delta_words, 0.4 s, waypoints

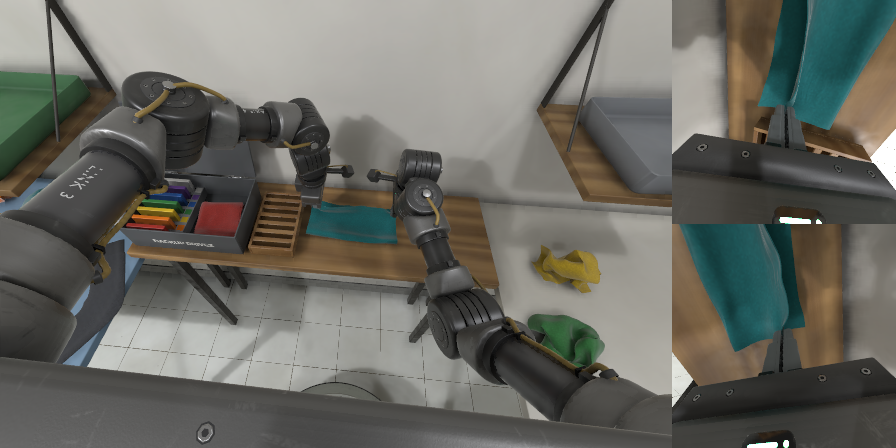R 160 627 490, -6 98 21, 10 -21 97, 2. L -53 626 518, 2 98 17, -10 17 -98, 2. Base. Head 6 54. Camera 680, 0 81 58, 100 0 0

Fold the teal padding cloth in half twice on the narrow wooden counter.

R right 1 down 3 away 5 tipright 1 close 2 L right 1 down 4 away 4 tipaway 0 open 3 B500500500
